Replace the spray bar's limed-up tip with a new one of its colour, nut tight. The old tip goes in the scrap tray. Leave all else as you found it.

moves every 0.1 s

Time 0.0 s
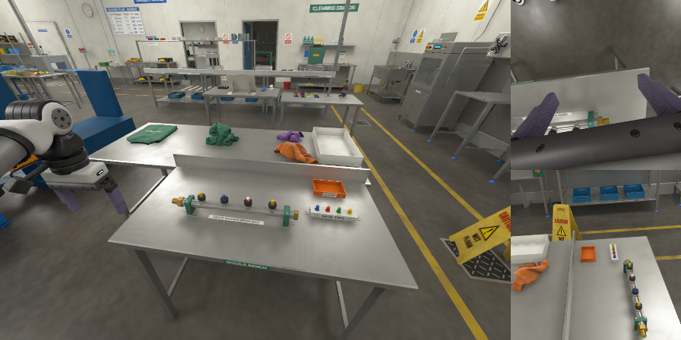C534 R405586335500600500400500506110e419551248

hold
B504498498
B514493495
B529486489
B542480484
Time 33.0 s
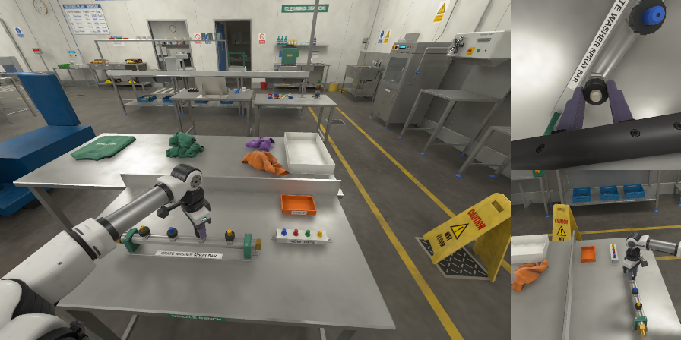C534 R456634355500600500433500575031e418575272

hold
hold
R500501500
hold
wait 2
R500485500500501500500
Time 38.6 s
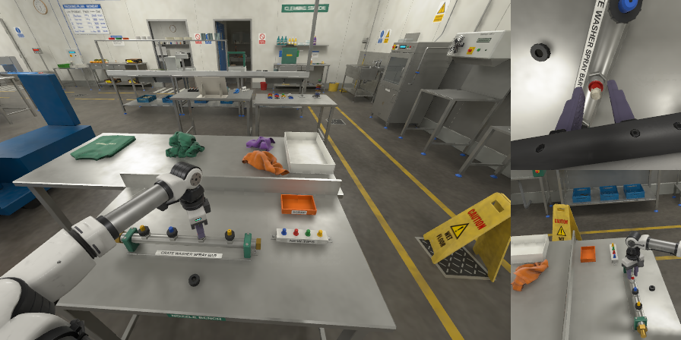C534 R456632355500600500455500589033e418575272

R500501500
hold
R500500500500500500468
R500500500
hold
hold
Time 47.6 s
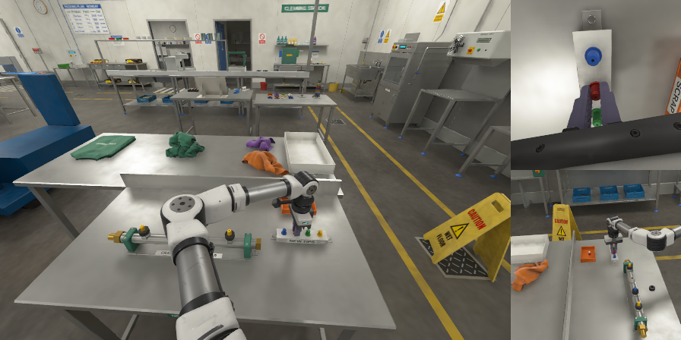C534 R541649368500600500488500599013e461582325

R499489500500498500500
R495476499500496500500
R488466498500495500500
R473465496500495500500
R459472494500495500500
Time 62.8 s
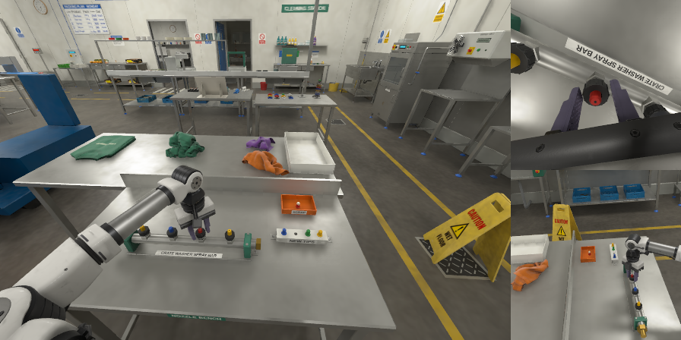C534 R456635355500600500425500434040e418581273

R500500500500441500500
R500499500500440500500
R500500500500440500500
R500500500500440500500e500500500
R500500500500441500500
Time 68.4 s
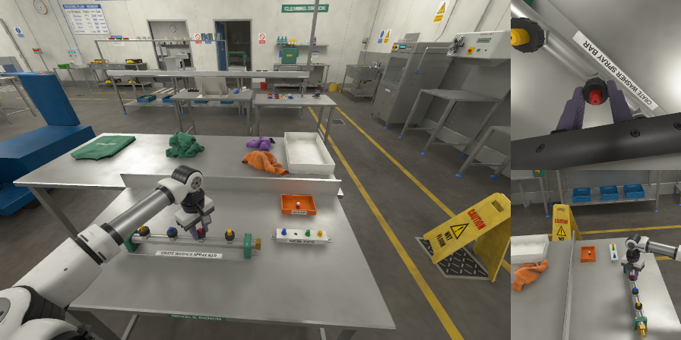C534 R456635355500600500431500428031e418581273

R500501500500558500500
R500501500500559500500
R500501500500559500500e500503501
R500501500500547500500
R500501500500525500500
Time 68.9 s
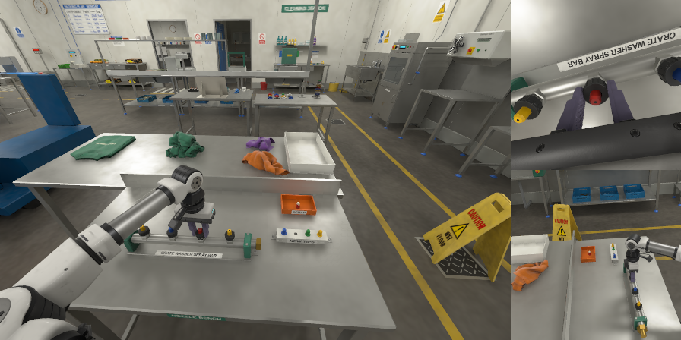C534 R456635355500600500401500516031e418581273

hold
hold
hold
R500501500500500500510
R500501500500500500508
hold
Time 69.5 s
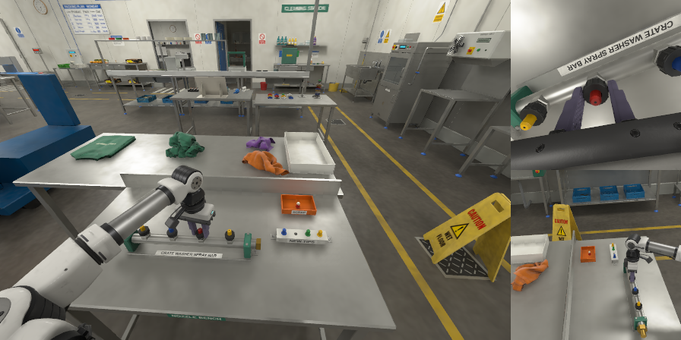C534 R456635355500600500403500523040e418581273

hold
hold
hold
R500500500500487500500
R500500500500466500500
R500500500500449500500
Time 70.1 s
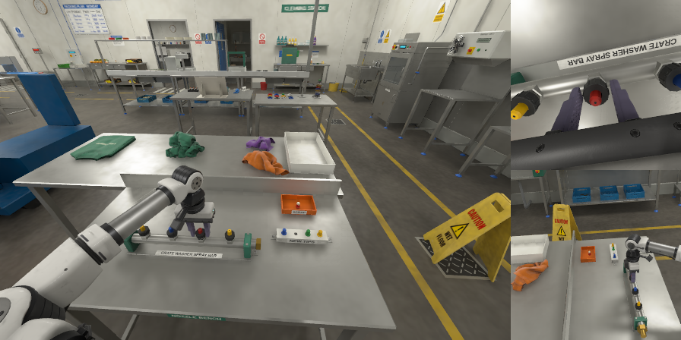C534 R456635355500600500400500493039e418581273

R500500500500442500500
R500500500500441500500e500502501
R500499500500441500500
R500500500500441500500
R500500500500441500500
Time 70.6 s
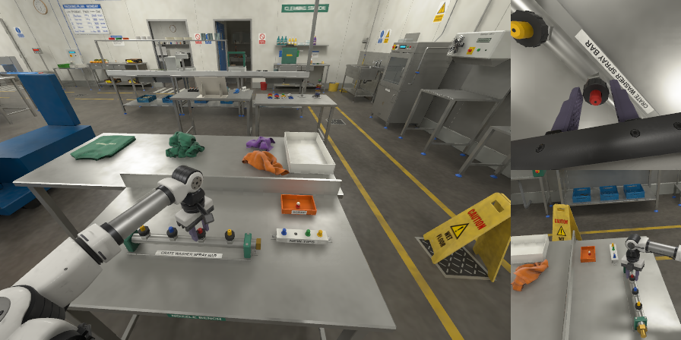C534 R456635355500600500454500411039e418581273

R500500500500441500500
R500500500500441500500
R500500500500441500500e500500500
R500500500500441500500
R500499500500441500500
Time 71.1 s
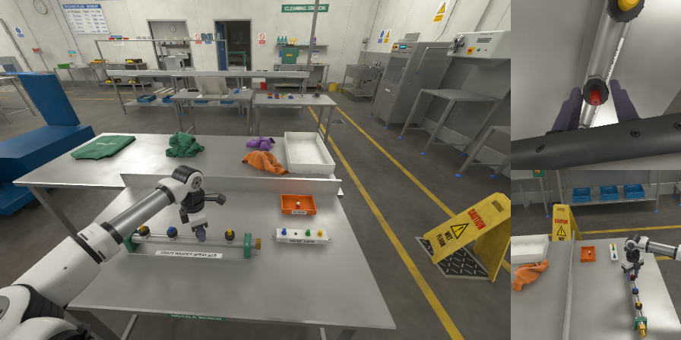C534 R456635355500600500553500415039e418580273

R500499500500441500500e500500500
R500500500500441501500
R500500500500441501500
R500500500500441500500
R500500500501441500500e500502500
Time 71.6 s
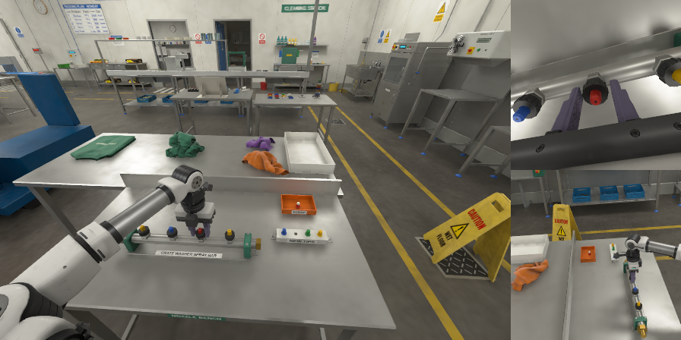C534 R456635355500600500600500502039e418579273

R499500500501441500500
R500500500500442500500
R500500500500442500500
R501500501500441500500
R500500500500441500500
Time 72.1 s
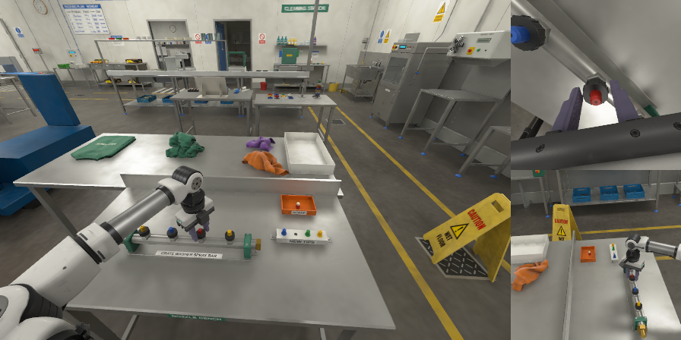C534 R456635355500600500550500586039e418580273

R500500500500441500500
R500499500500441500500
R500500500500441500500e500500500
R500500500500441500500
R500500500500441500500
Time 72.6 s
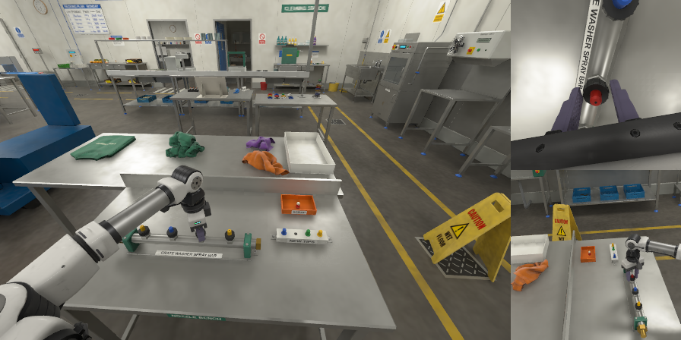C534 R456635355500600500452500588039e418578272

R500499500500454500500
R500500500500475500500
hold
hold
R500500500500501500461
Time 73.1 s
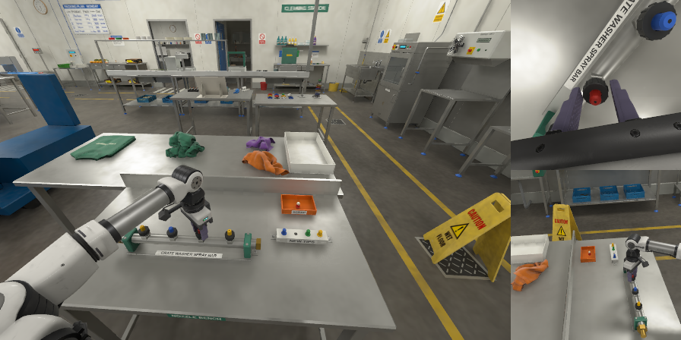C534 R456635355500600500427500568039e418577272

hold
hold
hold
hold
hold
R500500500500512500500
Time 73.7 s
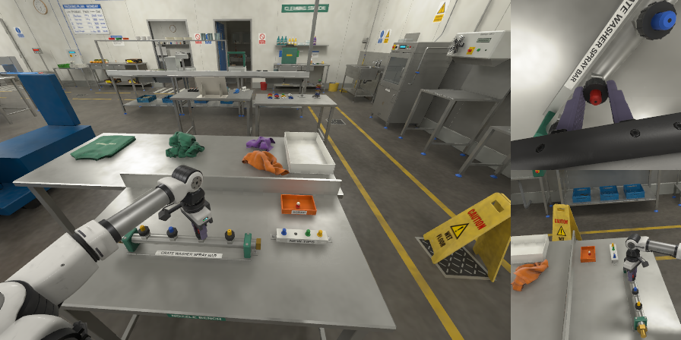C534 R456635355500600500427500568031e418577272

R500500500500534500500
R500500500500551500500e500504500
R500500500500558500500
R500500500500559500500
R500500500500559500500
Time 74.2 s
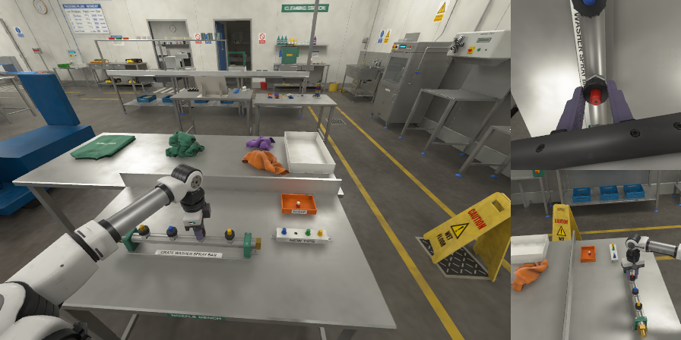C534 R456634355500600500499500600031e418578272

R500501500500559500500
R500501500500559500500
R500501500500559500500e500505501
R500501500500559500500
R500501500500559500500
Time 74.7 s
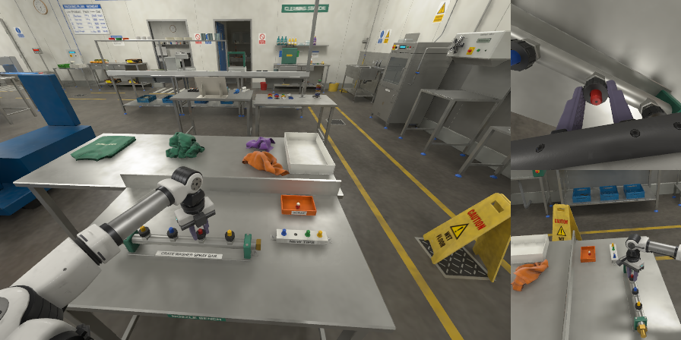C534 R456636355500600500585499553031e418581272

R500501500500559500500
R500501500500559501500
R500501500500559501500e500502500
R500501500500559500500
R500501500500559500500
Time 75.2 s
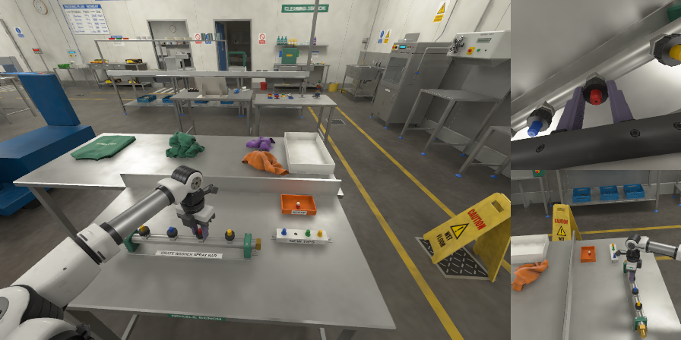C534 R456635355500600500589500454031e418580273

R500501500500559500500
R500501500500559500500
R500501500500559500500e500504501
R500501500500559500500
R500501500500559500500
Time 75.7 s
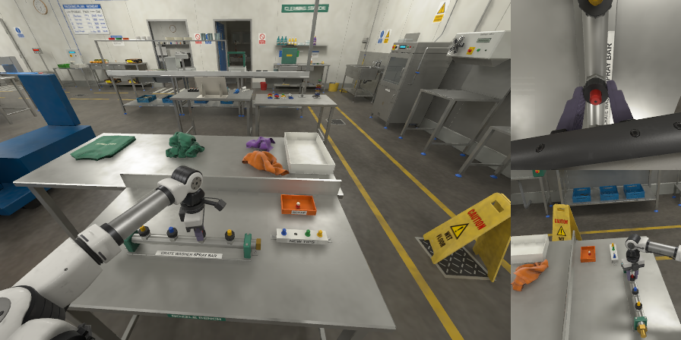C534 R456635355500600500507500400031e418581273

R500501500500559500500
R500501500500559500500
R500501500500559500500
R500501500500559500500
R500501500500559500500e499504500
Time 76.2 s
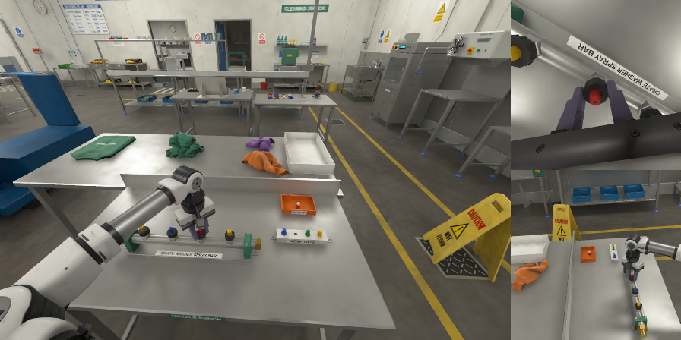C534 R456636355500600500418500443031e418581273

R500501500500559500500
R500501500500559500500
R500501500500546500500
R500501500500524500500
hold
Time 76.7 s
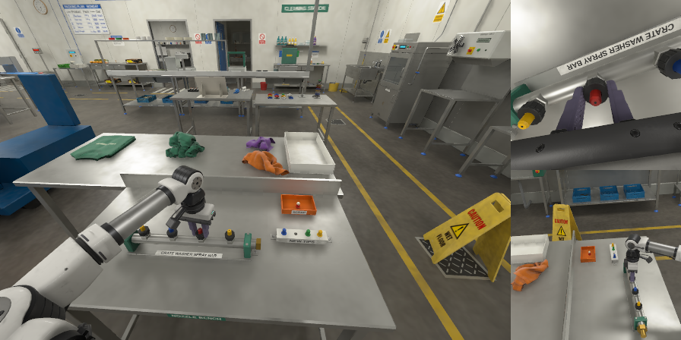C534 R456635355500600500402500521031e418581273

R500501500500501500500
hold
hold
R500501500500500500510
R500501500500500500508
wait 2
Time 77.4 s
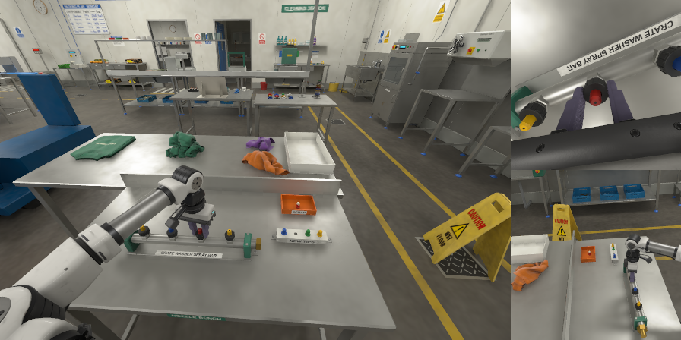C534 R456635355500600500403500523036e418581273

hold
R500500500500499500500
R500500500500496500500
R500500500500478500500
R500500500500459500500
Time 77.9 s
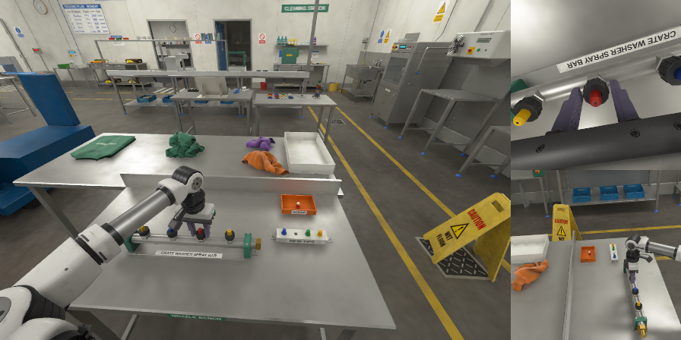C534 R456636355500600500400500504039e418581273

R500499500500448500500e499502500
R500499500500445500500
R500500500500445500500
R500500500500445500500
R500500500500445500500
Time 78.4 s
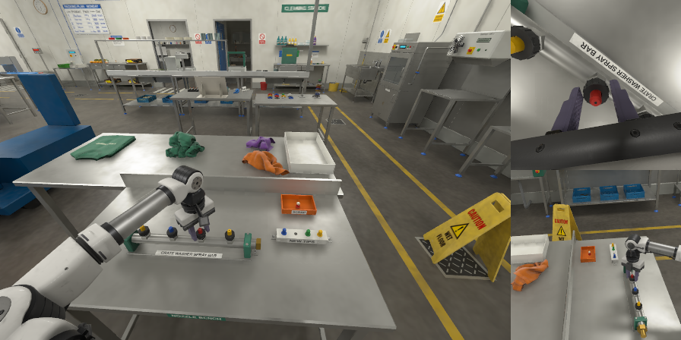C534 R456635355500600500439500421039e418581273

R500500500500445500500
R500500500500445500500e500500500
R500500500500449500500
R500500500501466500500
hold
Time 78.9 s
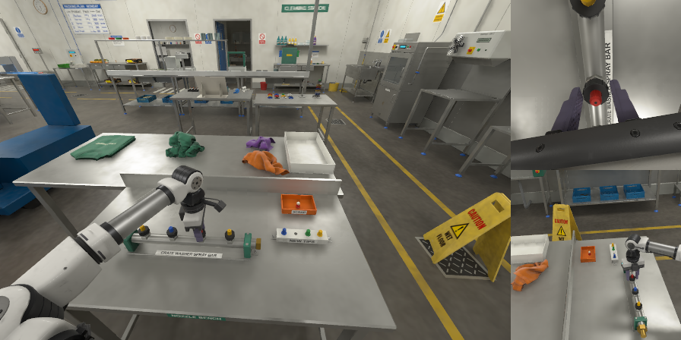C534 R456635355500600500512500401039e418580273

hold
R500500500500500500461
hold
hold
hold
R500500500500504500500
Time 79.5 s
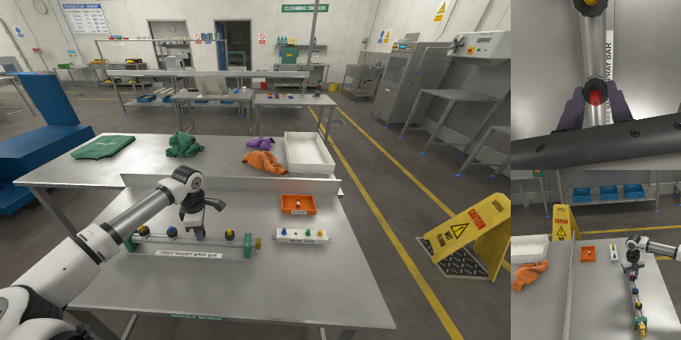C534 R456635355500600501513500401031e418580272

R500500500499522500500
R500500500499541500500
R500500500500552500500
R500500500500555500500e500504501
R500500500500555500500
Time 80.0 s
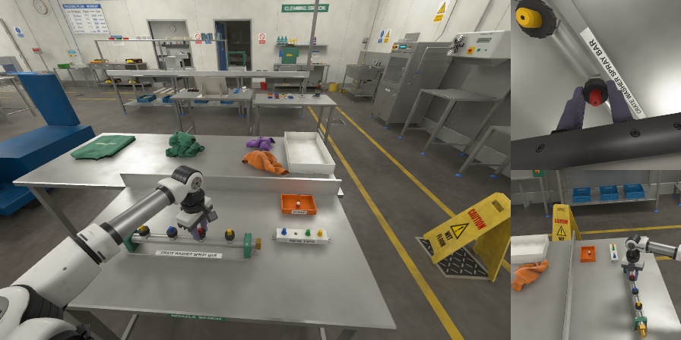C534 R456635355500600500449500414031e418581272

R500500500500555500500
R500500500500555500500
R500500500500555500500
R500500500500555500500
R500501500500551500500
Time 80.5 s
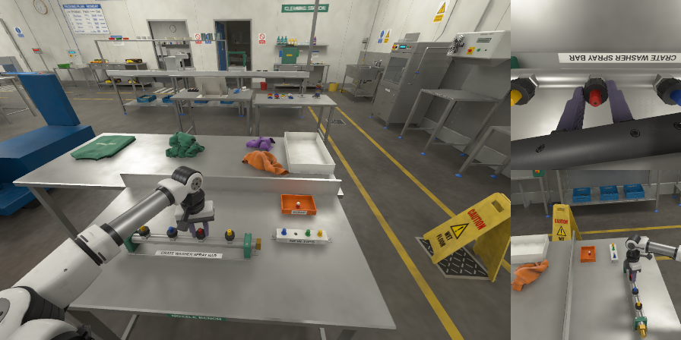C534 R456636355500600500400500492031e418581272

R500501500500534500500
R500501500500516500500
hold
hold
R500500500500502500514
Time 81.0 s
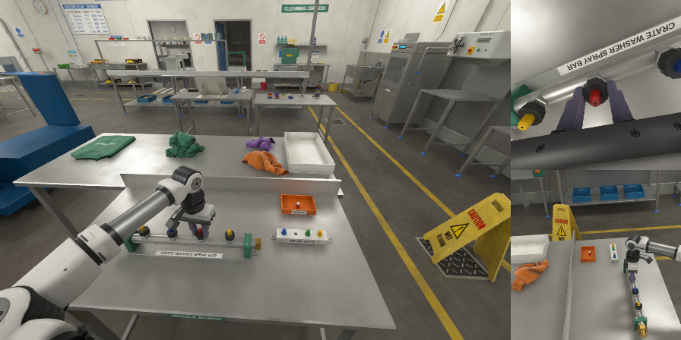C534 R456636355500600500402500521031e418581273

hold
hold
hold
R500497500
R500479500e501492502
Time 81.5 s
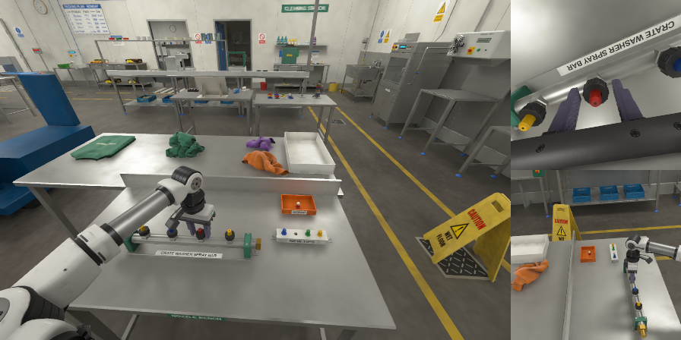C534 R456635355500600500403500522045e418581272

R500458500500500500540e502483504
R500445500500500501540
R500447500500500500540
R500466500499500500537
hold
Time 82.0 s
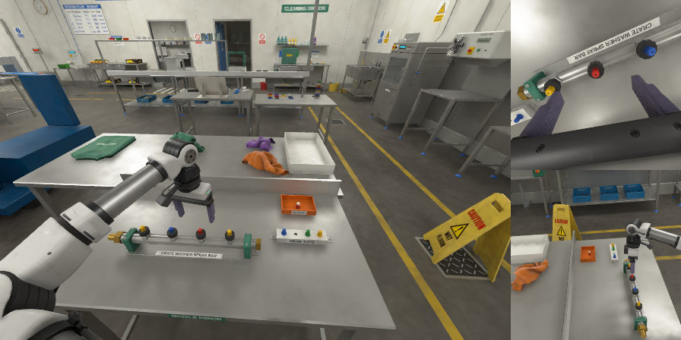C534 R456614355500600500403500522102e419571274

R500500500500500500500
R500501500
hold
hold
hold
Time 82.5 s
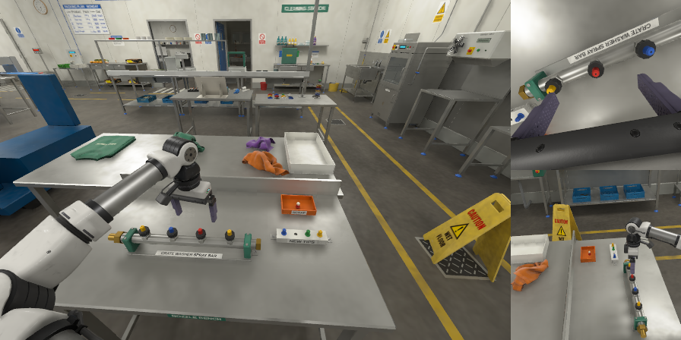C534 R456613355500600500403500522110e419571274

hold
hold
hold
hold
hold
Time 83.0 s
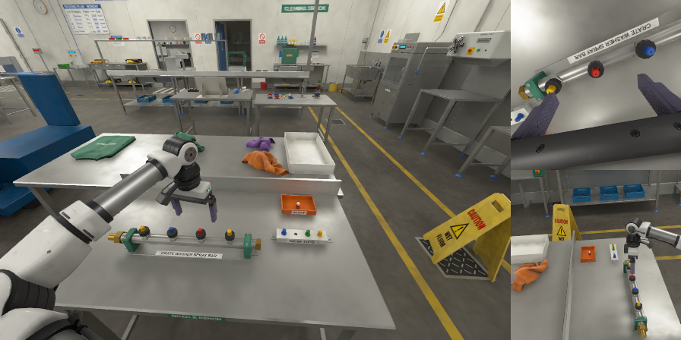C534 R456613355500600500403500522110e419571274

done
